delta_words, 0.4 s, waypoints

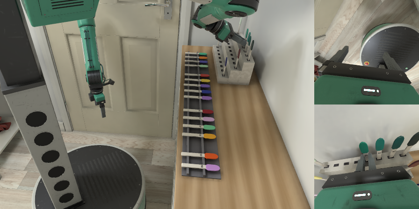R 370 444 995, 88 47 -9, -10 0 -99, 11. L -308 886 1077, 0 100 0, 47 0 -88, 110. Camera 1412, 1 62 78, 100 -1 0

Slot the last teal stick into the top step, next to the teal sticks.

R right 0 open 13 L right 0 tipaway 0
